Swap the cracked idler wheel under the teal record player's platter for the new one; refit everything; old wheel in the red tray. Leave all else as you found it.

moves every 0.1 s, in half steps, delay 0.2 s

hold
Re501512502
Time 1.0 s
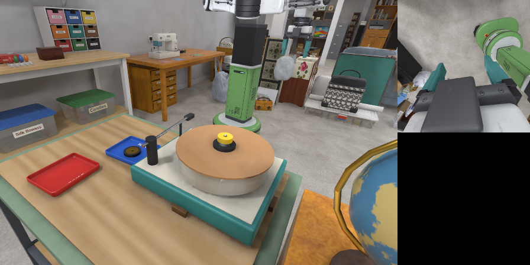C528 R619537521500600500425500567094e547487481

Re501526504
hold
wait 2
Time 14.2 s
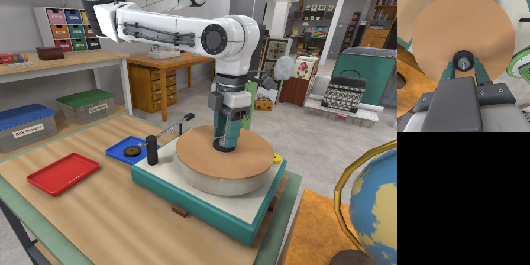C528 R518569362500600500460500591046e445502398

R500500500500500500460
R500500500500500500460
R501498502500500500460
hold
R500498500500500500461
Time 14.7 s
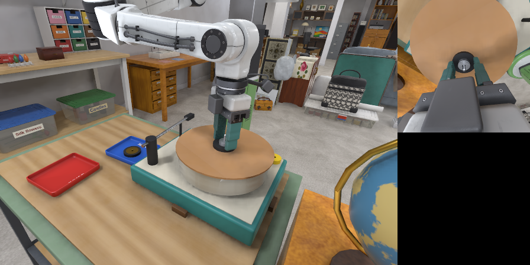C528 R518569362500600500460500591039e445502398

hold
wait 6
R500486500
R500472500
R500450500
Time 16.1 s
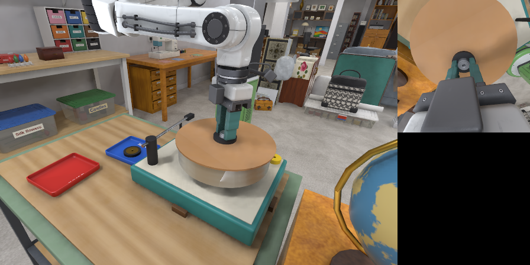C528 R518558362500600500460500591028e444496397

R453436465
R433448450e469478516
R425460444e470486518
R421468444e472486517
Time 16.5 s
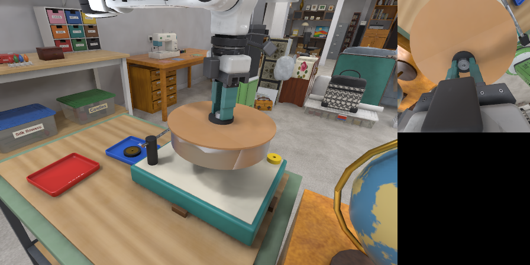C528 R511547357500600500459500591028e439489399

R419468444e472478517
R416468449e474476517
R415468452e476474516
R414468454
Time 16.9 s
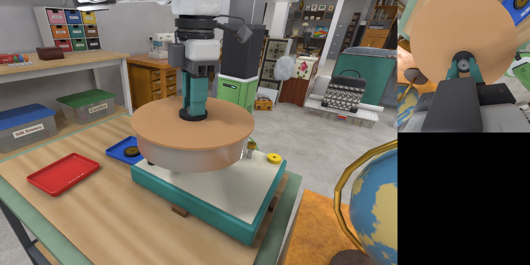C528 R494542345500600500459500591028e434486402

R412468457
R410466462
R408470469
R409484471
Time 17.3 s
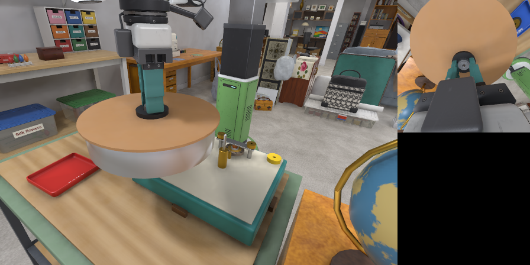C528 R473536335500600500459500591028e430481405

R412504474
R424536480
R441564486500502500500
R460582488
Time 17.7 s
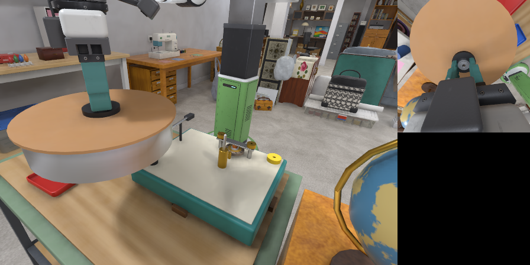C528 R456536330500600500459500591028e427482407

R472588492
R482590497
R489592497
R493594498
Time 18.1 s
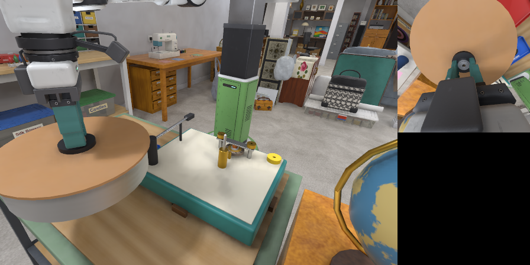C528 R448555328500600500460500592028e428491408

R497592499
R498582501
R501568502
R501546502
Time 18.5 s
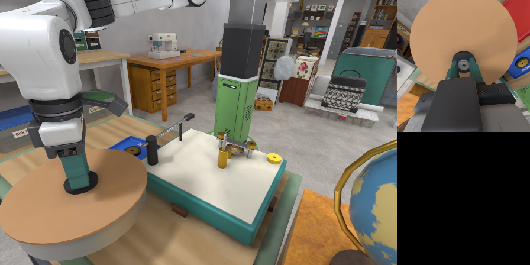C528 R446576327500600500460500592028e432502407

R503526501
R502506499
hold
hold
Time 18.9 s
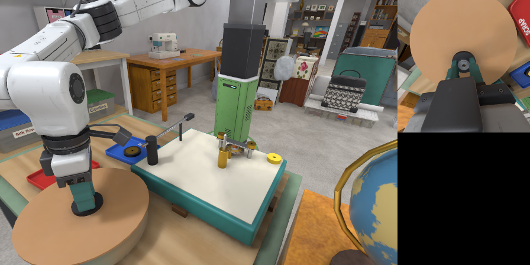C528 R446586327500600500460500592028e435506406

R500500500500500500518
hold
hold
hold
hold
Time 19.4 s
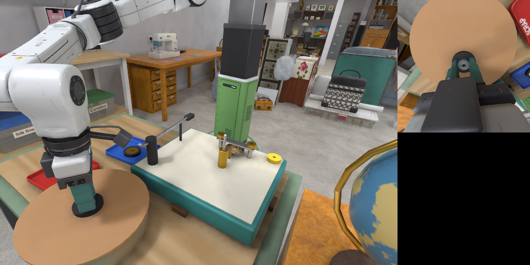C528 R446586327500600500460500592037e435506406

hold
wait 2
R500486500
R505470503500504500494
R518452511500524500500
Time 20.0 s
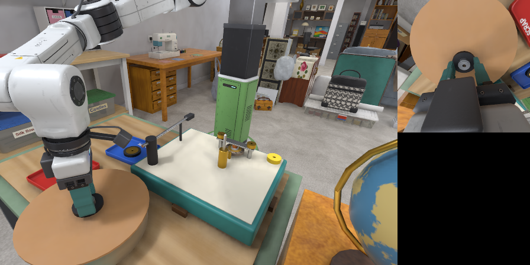C528 R446586327500600500460500592046e435505406

R536444522500546500500e474484517
R555452533500570500500
R567468539500586500500
R573480544500594500500e490516516
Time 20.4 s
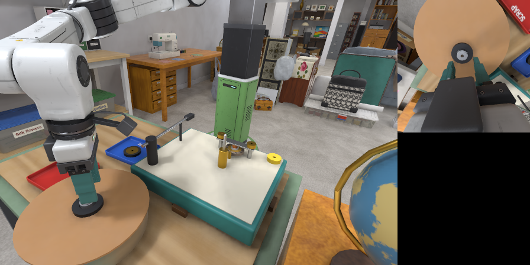C528 R452576330500600500482500598040e430502409

R574484546500596500500e496524514
R574486546501598497500
R574484548501598497500
R573486550500598500500
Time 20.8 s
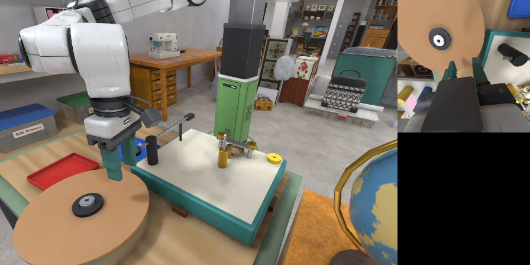C528 R467572339500600499547501588040e429506412

R571486551500598500500
R570486553500600500500e512532505
R568486556502602499500
R569486558502602499500
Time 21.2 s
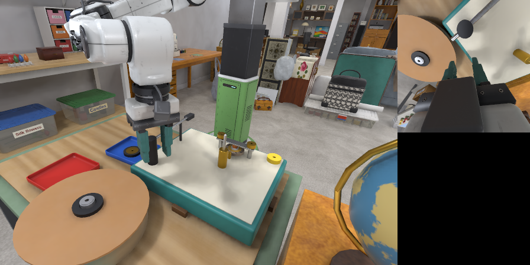C528 R482569349500600499593500536040e430510413

R570484559500602500500
R568484562500604500500e528546503
R566484563499604498500
R565486565502604499500
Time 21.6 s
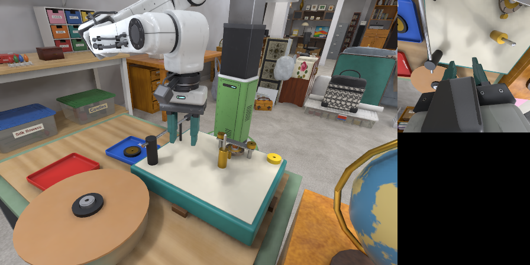C528 R497566361500600499593500464040e434519414

R564488568502604499500
R564490570500606500500
R558504563500596500500e539542504
R549520554500582500500e522516497
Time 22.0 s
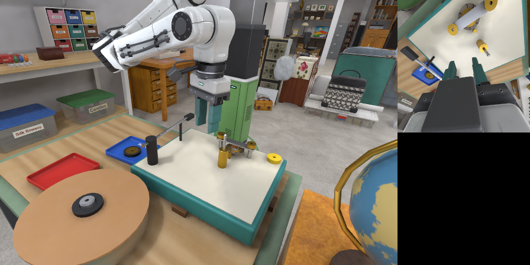C528 R512563377500600499535499406040e443529415

R530530534502554499500e502494493
R514530517502526499500e489482493
R504524505e487480494
R501512502e489484493
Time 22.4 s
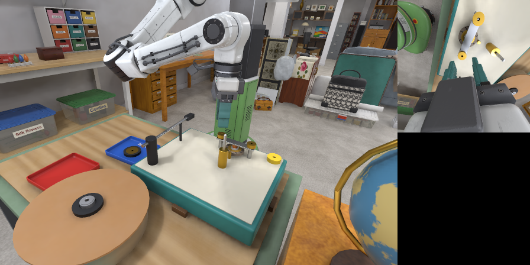C528 R519568384500600500495500400040e445530414

R500504500e492490496
hold
hold
hold
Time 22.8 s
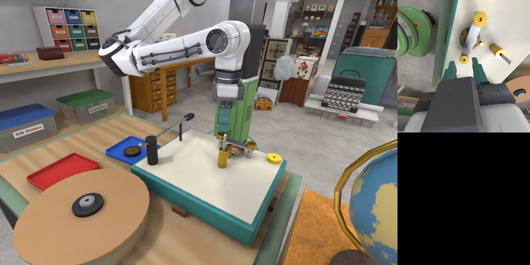C528 R520570385500600500494500400040e444528413

R500506500500502500500
R500514500500504500500
R499526498500506500500
R499532498500508500500
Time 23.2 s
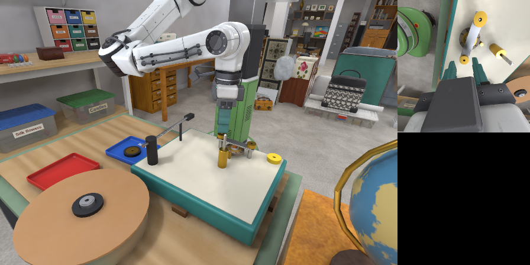C528 R520572385500600500492500400040e444528413

R500528500500508500500
R501518502500506500500
R500508500
hold
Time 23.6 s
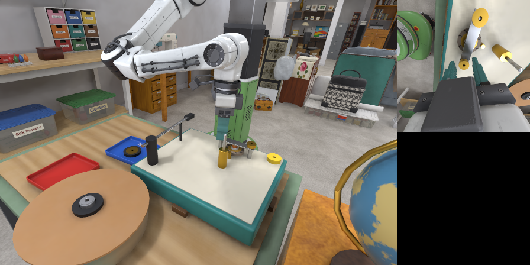C528 R520577385500600500487500401040e444531416

R500500500
R500500500500500500460
hold
hold
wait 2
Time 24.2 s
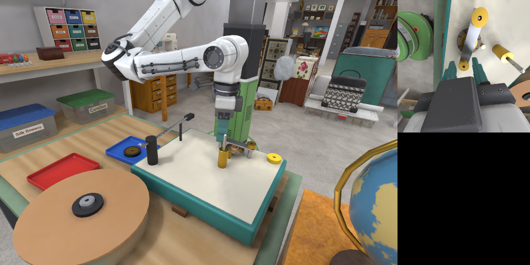C528 R520578384500600500487500401030e444531416

hold
hold
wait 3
R500498500500454500500
R500498500500408500500
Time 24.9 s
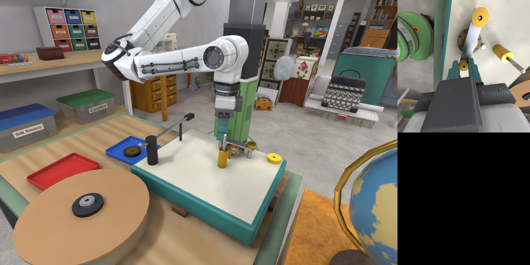C528 R520578385500600500487500401024e444531416

R500498500500388500500
R500498500498386501500
R500498500498386501500
R500498500500386500500
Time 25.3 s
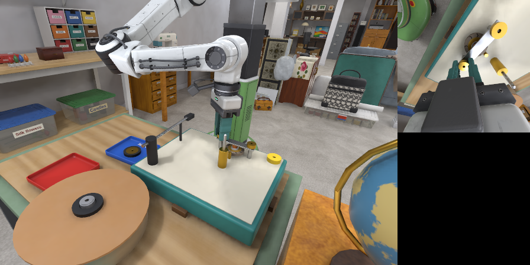C528 R520578385500600500547500412024e441522410

R500496500500388500500
R500496500500388500500
R500496500500386500500e498460482
R502496499500386500500
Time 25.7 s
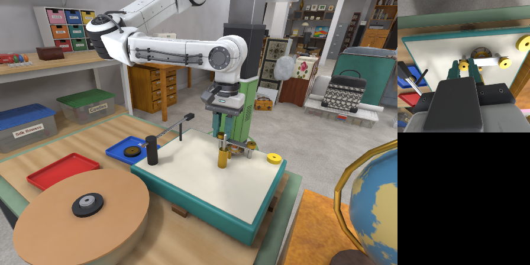C528 R519578385500600500597500474024e440511405

R502496499500386500500
R502496499500386500500
R502496499499388498500
R502494499499388498500
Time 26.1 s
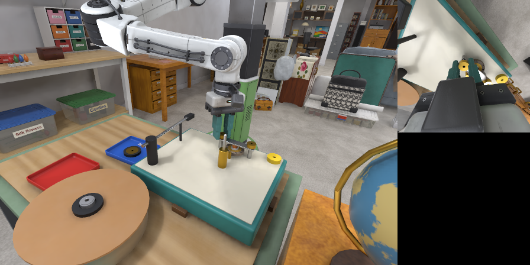C528 R519578385500600500585500553024e440503401

R502494499500386500500
R502494499500386500500
R502494499500386500500e505474490
R502494499500386500500
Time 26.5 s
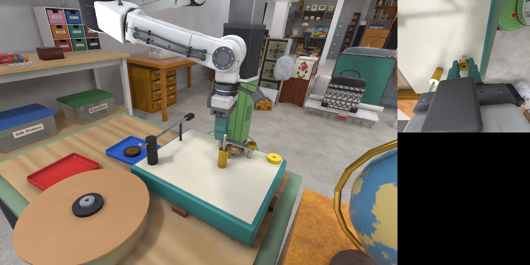C528 R519578385500600500509500600024e442495398

R502494499500386500500
R502494499500388500500
R502494499500388500500
R502492499500386500500
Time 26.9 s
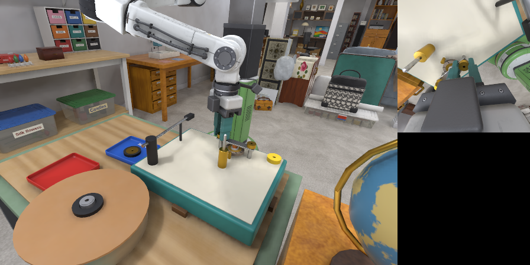C528 R519578385500600500433500575024e443490396

R502492499500386500500
R502492499500386500500
R502492499500386500500
R502492499500388500500
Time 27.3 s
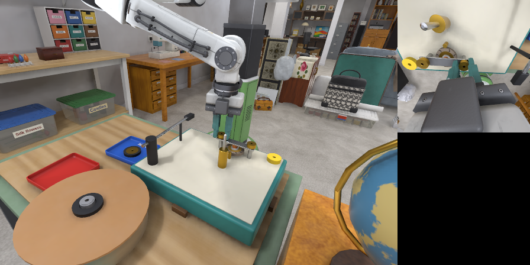C528 R519578385500600500401500512024e445484394

R502492499500388500500
R500492500500394500500
R500492500500432500500
R500492500500474500500
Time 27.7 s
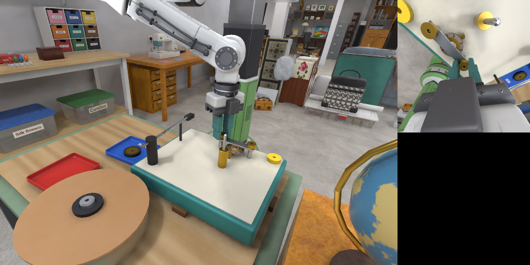C528 R519578385500600500429500430024e447480393

hold
hold
R502494499500500500510
R502494499500508500500
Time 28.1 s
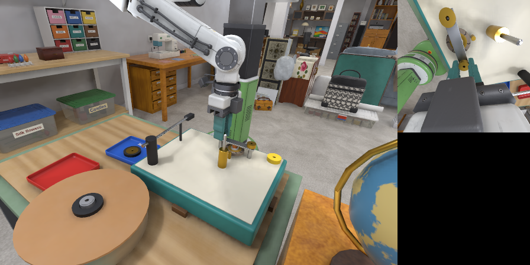C528 R519578385500600500438500422024e448479393

R500496500500544500500
R500496500500584500500
R499500503500604500500e490526507
R500500500500610500500
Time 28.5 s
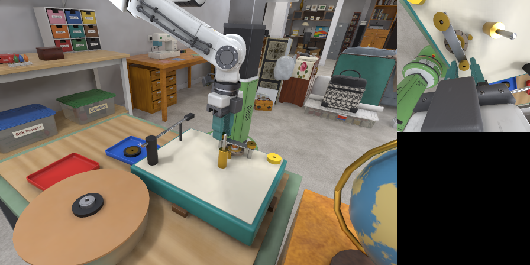C528 R520577384500600500417500444034e447480393

R500500500500610500500
R500500500500610500500
R499500503500610500500
R500500500500610500500
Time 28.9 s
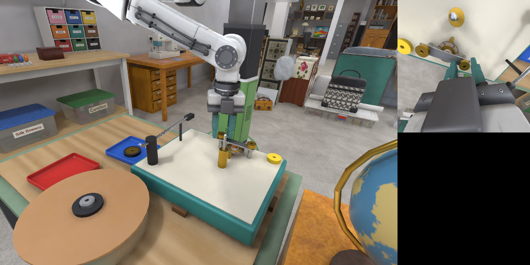C528 R520577384500600500404500530034e445485394

R500498500500608500500
R501500502500608500500
R501498502500610500500
R500500500500610500500e489532512
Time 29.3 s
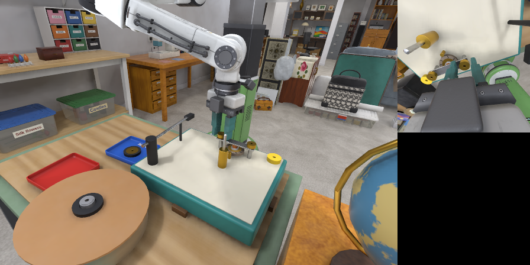C528 R520577385500600500454500589034e443490396

R500500500500608500500
R500500500500608500500
R500498500500610500500
R500498500500610500500e492536515
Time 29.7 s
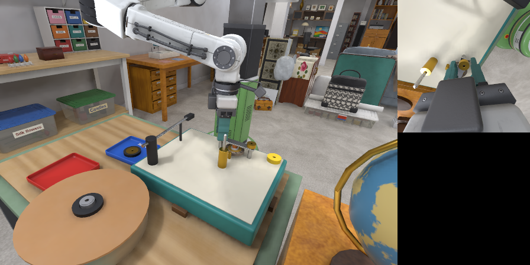C528 R520577384500600500530500595034e441496398

R501500502500610500500
R500500500498608501500
R500500500498608501500
R500500500500610500500
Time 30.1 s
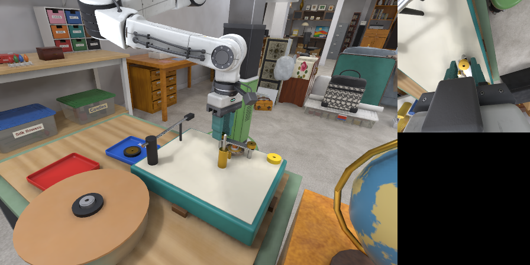C528 R520577384500600500584500554034e440504402

R500498500500610500500
R500498500500610500500e500546521
R501500502500608500500
R501500502500608500500
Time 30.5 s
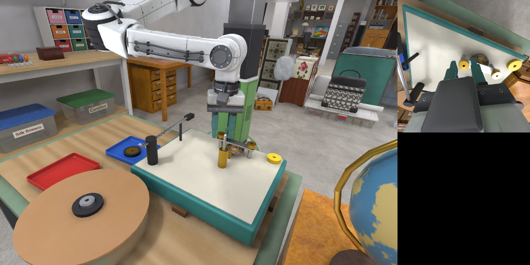C528 R520577384500600500597500477034e440512405

R500500500500610500500
R500500500500610500500
R500500500500610500500
R500500500500602500466
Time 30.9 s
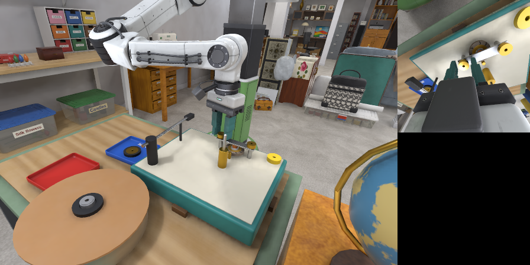C528 R520577384500600500552500415034e441521410

R498502501500564500500
R498502501500516500500
R500502500500458500500
R500500500500414500500
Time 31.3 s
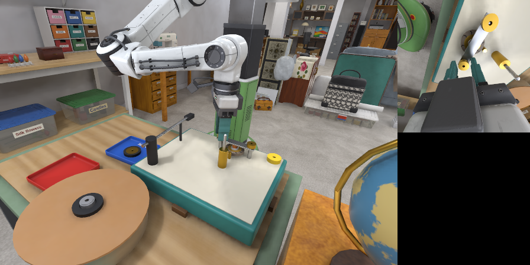C528 R519577385500600500512500401024e442527413

R500500500500392500500
R500498500500386500500e494454475
R500498500498384501500
R500498500498386501500
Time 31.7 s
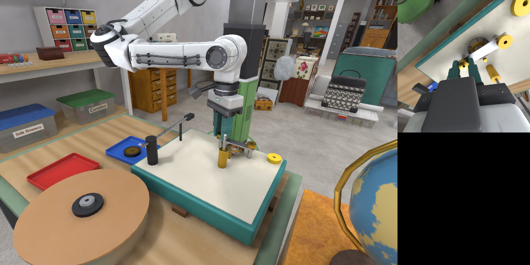C528 R519577385501600500577500437023e440518409

R500498500498388501500
R500498500498386501500
R500498500500386500500
R500498500500386500500
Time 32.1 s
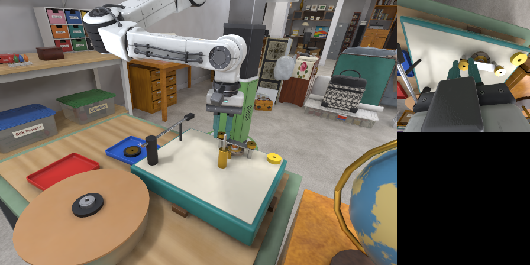C528 R519577385500600500599500514023e440509404

R500496500498388501500e503462484
R500496500498388501500
R500496500498386501500
R500496500500386500500
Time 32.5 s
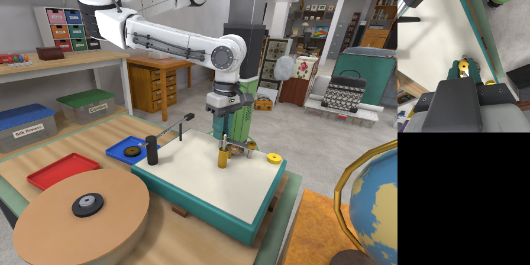C528 R519577385501600500566500575023e440500400

R500496500498386501500
R500496500498386501500e507470489
R499496498498388501500
R499496498498388501500
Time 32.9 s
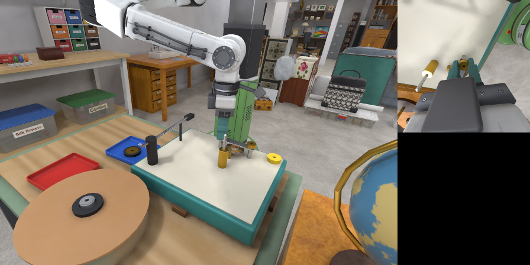C528 R520577385501600500489500599023e442493398

R499494498498386501500
R499494498498386501500
R499494498498386501500
R499494498498386501500e508478493
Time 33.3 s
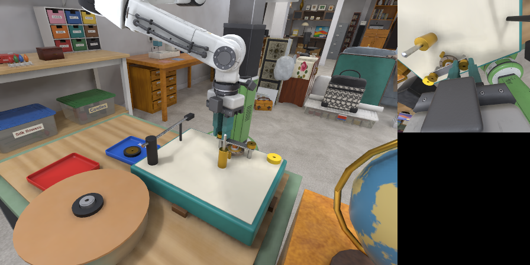C528 R519577385500600501414500552023e444487395

R499494498498388501500
R499494498498388501500
R499494498498386501500
R499492498498386501500
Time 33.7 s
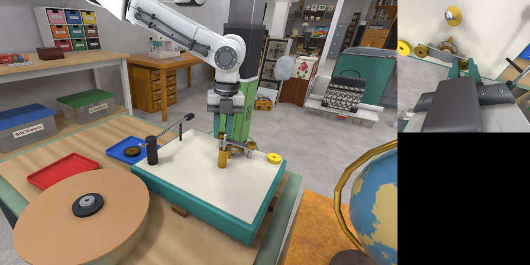C528 R519577385500600500401500483023e446483394

R499492498498386501500
R499492498498394501500
R501492497500432500500
hold
